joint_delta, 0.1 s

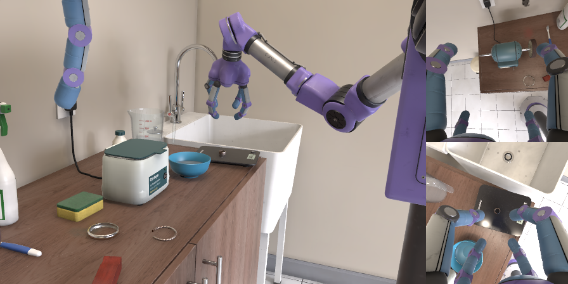R joints 37 38 82 145 138 -50, 643 -621 185, 18 -30 -94, -94 23 -25, 75, tips 0 -47 179, 47 0 179, 0 47 179, -48 0 179. L joints 21 120 133 -105 83 -28, 471 416 425, 49 18 -85, 64 -74 21, 195, tips 0 110 179, 110 0 179, 0 -110 179, -110 0 179. Camera 95 673 442, 40 -88 -26, -90 -43 5

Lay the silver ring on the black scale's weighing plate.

R507498504475531476501t500500500i500500500m500501500r500500499
